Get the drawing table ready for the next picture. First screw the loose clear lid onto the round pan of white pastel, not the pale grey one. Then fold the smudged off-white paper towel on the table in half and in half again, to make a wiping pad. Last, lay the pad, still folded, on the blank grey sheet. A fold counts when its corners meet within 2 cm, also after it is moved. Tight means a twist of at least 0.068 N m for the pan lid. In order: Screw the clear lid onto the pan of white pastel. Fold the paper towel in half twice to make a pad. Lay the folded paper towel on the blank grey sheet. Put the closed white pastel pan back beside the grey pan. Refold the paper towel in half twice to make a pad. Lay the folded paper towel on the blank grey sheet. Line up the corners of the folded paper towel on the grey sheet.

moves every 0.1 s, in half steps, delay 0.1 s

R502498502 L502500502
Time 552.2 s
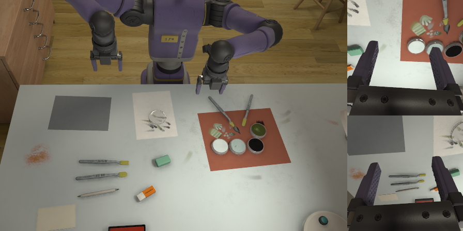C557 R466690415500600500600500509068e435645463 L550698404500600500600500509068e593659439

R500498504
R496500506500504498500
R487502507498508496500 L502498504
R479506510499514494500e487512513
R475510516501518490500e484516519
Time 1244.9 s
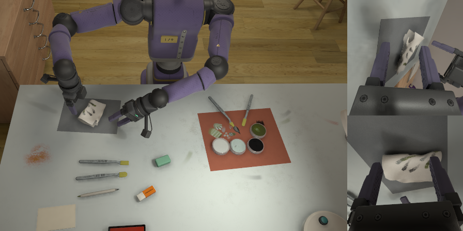C557 R435729406506600499518500598066e424685462 L470731391419554479448416486039e557690427

R485498509
hold
hold
hold
R500492502 L507488507
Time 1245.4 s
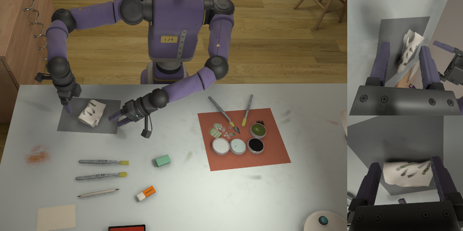C557 R433729406507600499516500599066e423684463 L470731391419554479448416486039e557690427

R498482502 L515478507
R496470504 L527464508
R494458503 L537452509500500500510
R492450503 L543446510
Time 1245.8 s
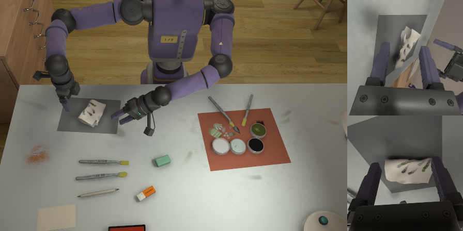C557 R432724406507600499516500599066e424683463 L474726391419554478448416486039e563684426

R490448503 L549444508500500500524
R492450501 L551444508
R494454501 L551446510500500500507
R494466503 L539460509
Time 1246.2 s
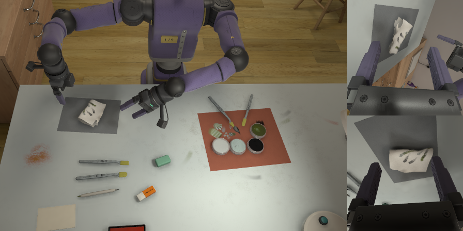C557 R430713406507600499516500599066e424683460 L485714392419554478448416486068e575676427

R498480504 L526474506
L512486505
R502496502
hold
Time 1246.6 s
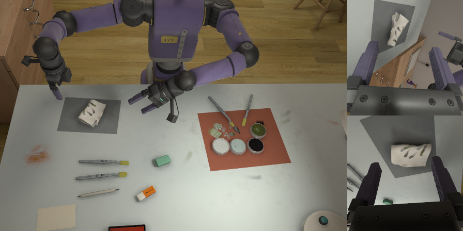C557 R429709406507600499516500599066e425683459 L490709393419554478448416486068e578674428

hold
hold
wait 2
L500500502
hold
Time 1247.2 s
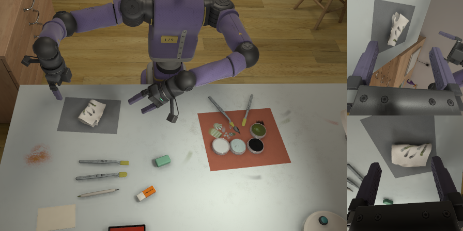C557 R429709406507600499516500599066e425683459 L489709392419554478448416486068e578675428

hold
hold
hold
hold
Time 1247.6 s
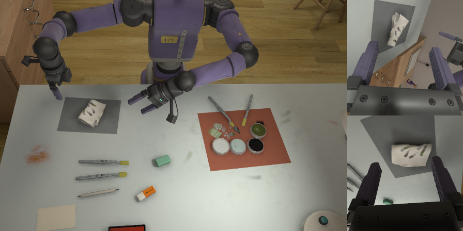C557 R429709406507600499516500599066e425683459 L489709392419554478448416486068e578675428

hold
hold
hold
hold
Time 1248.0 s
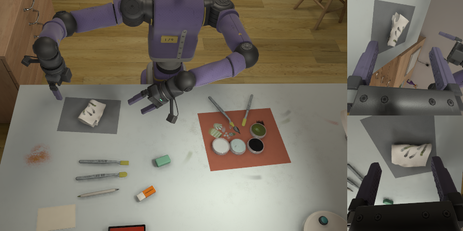C557 R429709406507600499516500599066e425683459 L489709392419554478448416486068e578675428

done
